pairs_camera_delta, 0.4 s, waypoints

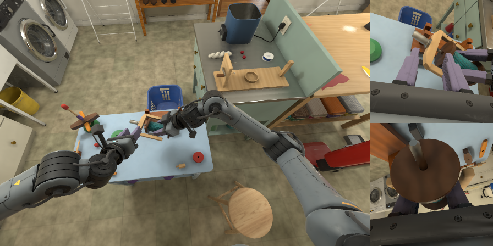R -115 23 631, -70 23 68, -19 85 -49, 43. L -205 33 561, 9 -44 89, 97 -16 -18, 40. Base. Camera 1565, 0 -43 -90

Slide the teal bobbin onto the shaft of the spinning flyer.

R: position x=+0 y=+0 z=+0 rotation rx=+0.1 ry=-0.1 rz=+0.1 grip=-10 | L: position x=-5 y=+8 z=-1 rotation rx=+9.4 ry=+16.1 rz=-20.2 | base forward=+0 left=+0 turn_left=+0.0
